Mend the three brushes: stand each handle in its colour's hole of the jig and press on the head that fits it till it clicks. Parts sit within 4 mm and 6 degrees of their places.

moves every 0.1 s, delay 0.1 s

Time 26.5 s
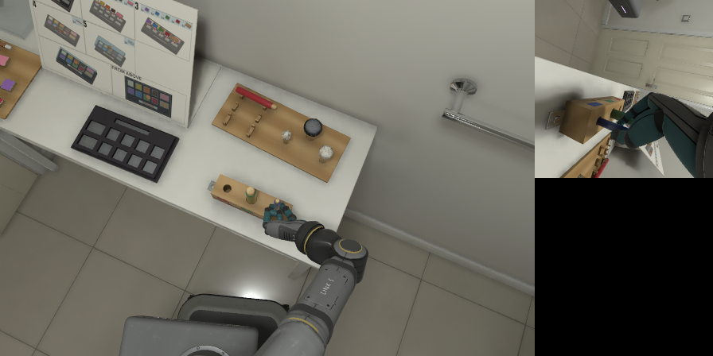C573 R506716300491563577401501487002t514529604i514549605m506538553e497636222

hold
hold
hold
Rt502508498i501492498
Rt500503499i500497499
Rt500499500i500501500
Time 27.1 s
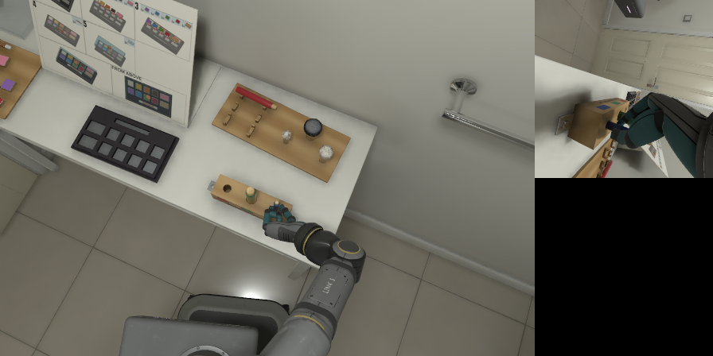C573 R506720300491563577401501488002t514529604i514549605m506538553e499637222

Rt500499500
Rt500498500i500502500
Rt500498500i500502500
Rt500495500i500506500m500500501
Rm500500503
Ri499504500m500500505
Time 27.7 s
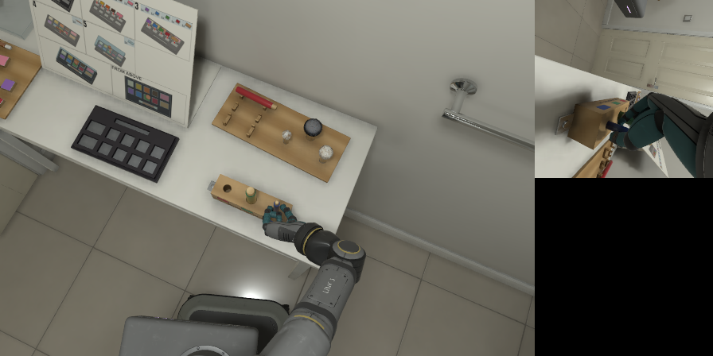C573 R506720300491563577401501488009t513524604i514554606m506538553e499637222

Rt499499500m500500505
Rm500500505
hold
hold
R501496491m499500502
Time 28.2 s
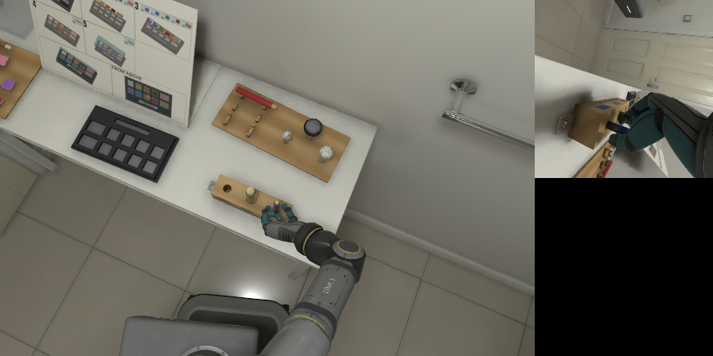C573 R506720300491563577401501488012t513522604i513557606m506537560e499637222

R502491482
R504487473
R506486471500501502500t500498500i500502500
R510486475498503505500m500499501
R515486482496505508500
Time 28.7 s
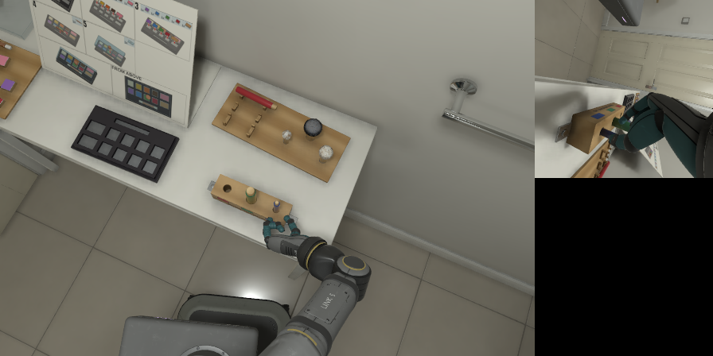C573 R507716292491563577401500488013t513522604i513558606m505537562e494635219

R520487492493508512500
R524488502492510516500
R524491511490512518500
R523492517490513519500
R520494523490513518500
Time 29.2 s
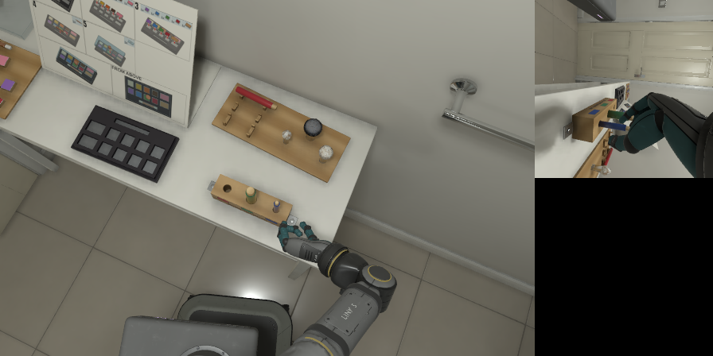C573 R516711290488569571402481502015t512520604i513559606m505536563e497636219

R517495526490514518500
R514496530489514518500
R511496532489514518500
R508497535489514518500
R506497536489514518500e514513511
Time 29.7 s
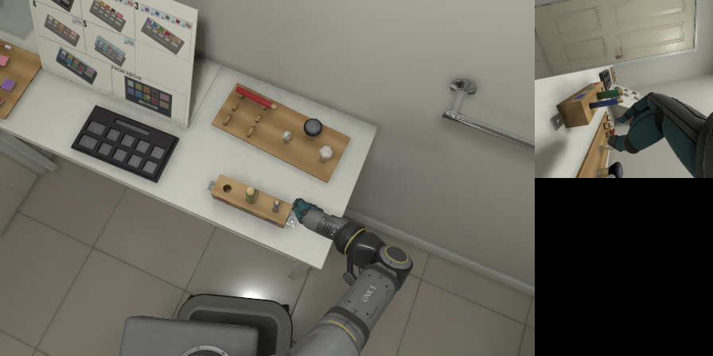C573 R521709301482576563412459525015t512520604i513559606m505536563e505641223

R503497538489514518500
R501497539489514518500
R499497540489515517500
R497498541488515517500
R495498541488515516500
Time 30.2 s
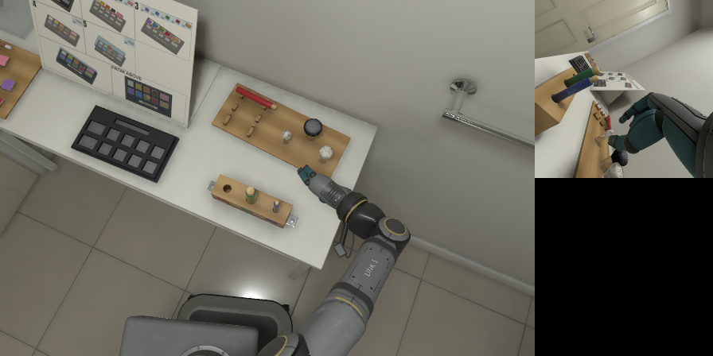C573 R522709317474580554432445549015t512520605i513559606m505536563e510646229

R493498541488515516500
R492498541488515516500
R490498540487515516500
R490498540487515515500
R488499539487515515500
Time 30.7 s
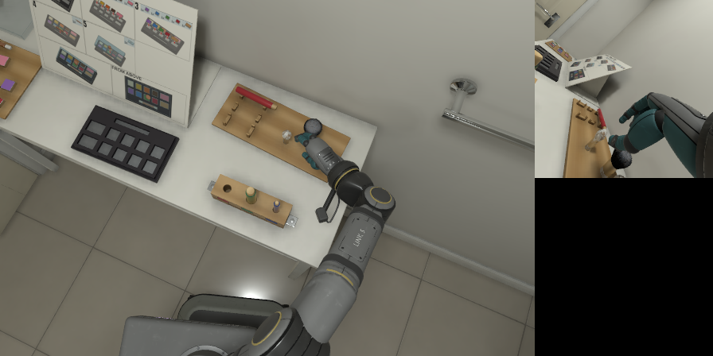C573 R518708333465583544458444571015t512520604i513559606m505536563e509649236

R488500539487516514500
R487500538487516514500
R486501536487517514500
R484501535487517513500
R483502533487517513500e488504517
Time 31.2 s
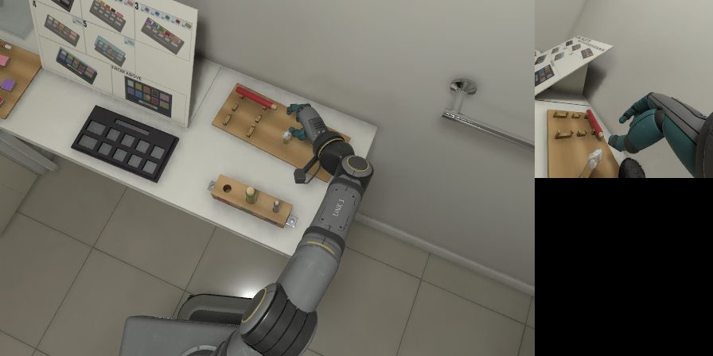C573 R512708348458583537486454588015t512520604i513559606m505536563e506652245

R481504533487517512500e487504518
R481505531487518512500
R479506529487519512500
R478507527487519511500
R477509526488519511500
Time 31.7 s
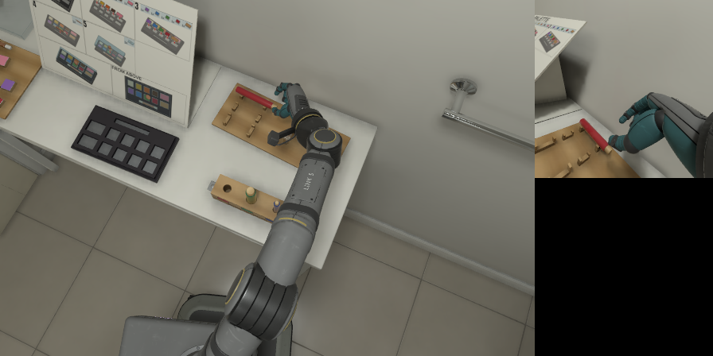C573 R504710361452582532516472595015t512520605i513559606m505536563e499653252

R477512524488519510500
R478513522489519509500
R482512518491516506500
R487509513494512504500
R492506508
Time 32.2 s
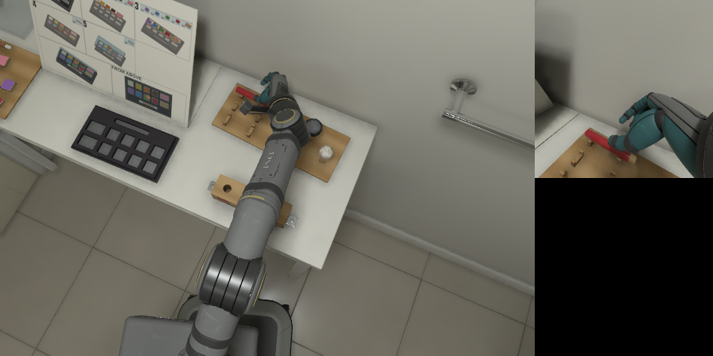C573 R495715370450581531541491591015t512520604i513559606m505536563e489655260

hold
hold
R500500500500501500500
hold
hold
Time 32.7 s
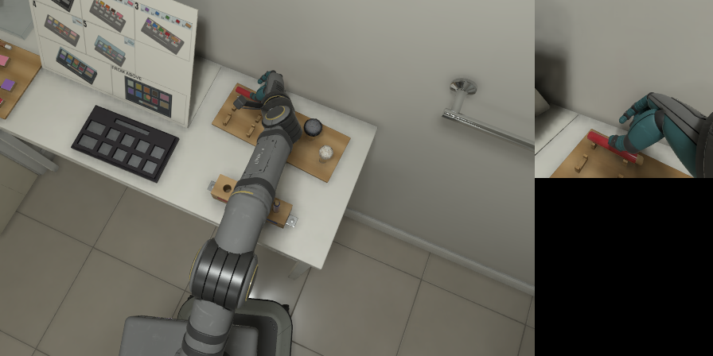C573 R493716371450581532545493589015t512520605i513559606m505536563e486656261

hold
hold
hold
R500499499
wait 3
R500511500
R500521500
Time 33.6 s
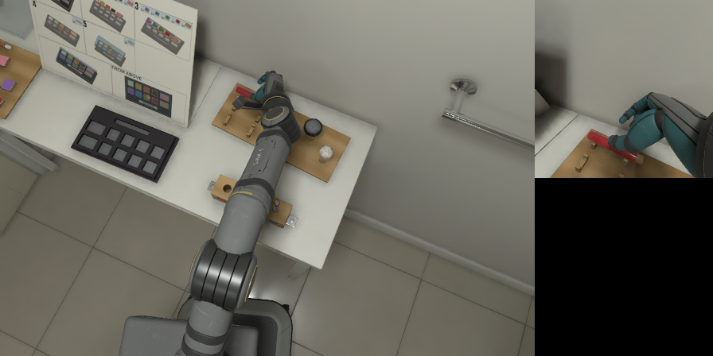C573 R493716371450581532546493589015t512520605i513559606m505536563e485656261

R501530500
R502529500
R501526500
R501521500
R501514500
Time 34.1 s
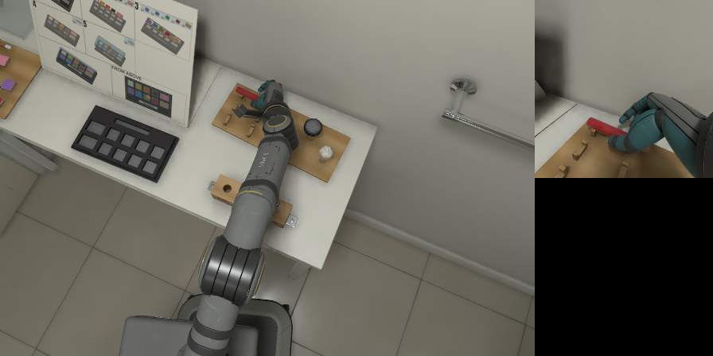C573 R493727371450581532546493589015t512520604i513559606m505536563e488660263

hold
hold
Rt500503500i500496500
Rt500506500i500494500
Ri500494500
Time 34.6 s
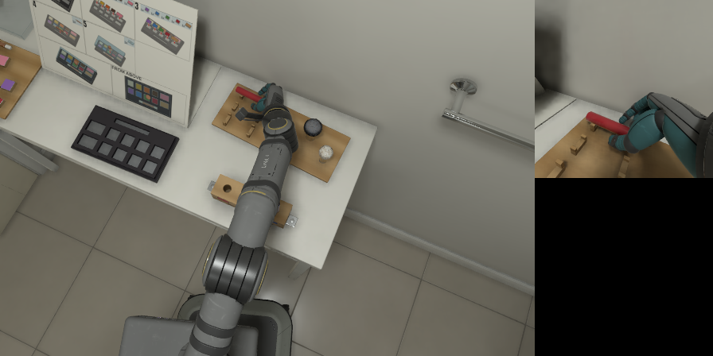C573 R494730371450581532546493589013t513521605i513557606m505536562e489661264

Rt500505500i500494500
Rt500504500i500494500
Rt500501499i500497499
Rt500505499i501494498m500500499
Rt501509497i502490496m500500497
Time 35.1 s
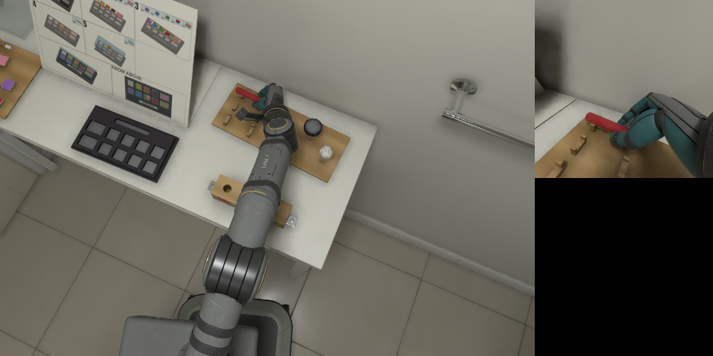C573 R494730371450581532546493589006t513525605i513552606m505536562e489661264

Rt501511497i502489496
Rm500500497
Rt501511497i502489497m500500497
hold
Rm500500497
hold
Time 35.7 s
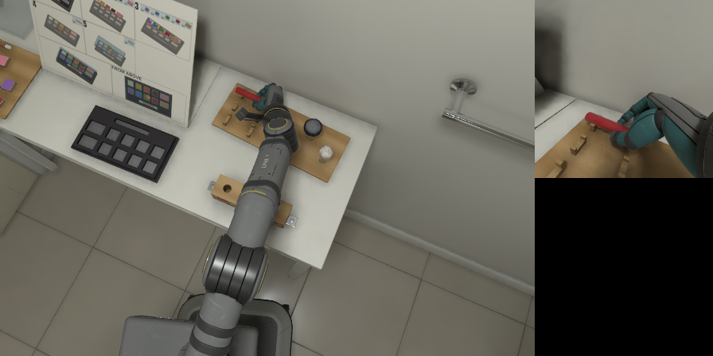C573 R494730371450581532546493589005t513526604i514551606m505537558e489661264

hold
R500490500i501489496m500500498e500497498
R500480499
R499471498501499499500
R498470497502500496500m500501498
R493474498503501491500
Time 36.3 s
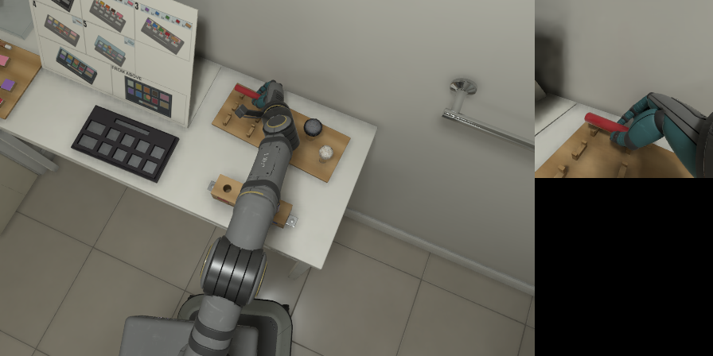C573 R494725371451581532546493589005t513526604i514551606m505537555e488659262

R489479498504503486500
R485485497504505481500
R482489496505506479500
R481492494505507477500
R482494491505507477500
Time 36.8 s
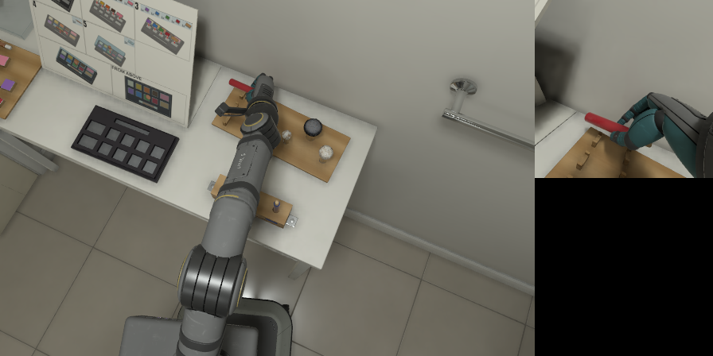C573 R490717370468587538547479586005t513526604i514551606m505538553e481651258

R481496487505507476500
R482498484505507476500
R481499479505507476500
R482500475504506477500
R483499471503506477500
